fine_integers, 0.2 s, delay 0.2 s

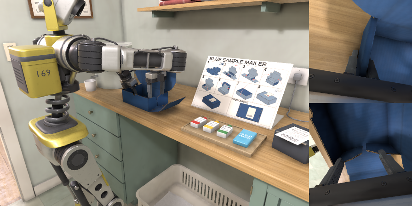R 465 -83 946, -3 0 -100, 100 0 -3, 82. L 495 139 886, 42 -1 -91, -1 -100 0, 15. Base. Camera -281 -837 1304, 65 67 -36, 71 -70 -2
46547,-8323,94605,-22104,-22034,292,8218,49466,13925,88557,30608,-197,6824,1508,0,0,0

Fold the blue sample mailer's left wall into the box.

46679,-8368,93790,-22108,-22053,283,8228,49528,13940,87822,30587,-215,6791,740,0,2,0
